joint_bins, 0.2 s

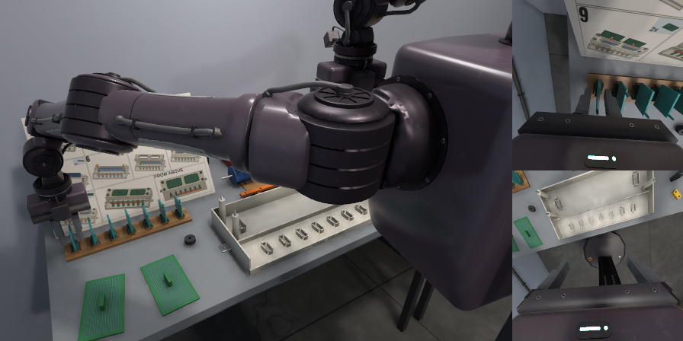R joints 152 6 -107 115 -48 50 -150, 302 61 312, 0 0 -100, 0 -100 0, 110. L joints 91 52 -126 37 -67 28 -89, 511 605 37, 0 0 -100, 18 -98 0, 24. Torso joints 700. Base. Camera -198 417 569, 81 -30 -51, -34 -94 1

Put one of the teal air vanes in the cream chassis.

128 128 128 128 128 128 128 255 127 127 128 127 128 129 128 56 128 128 128 128
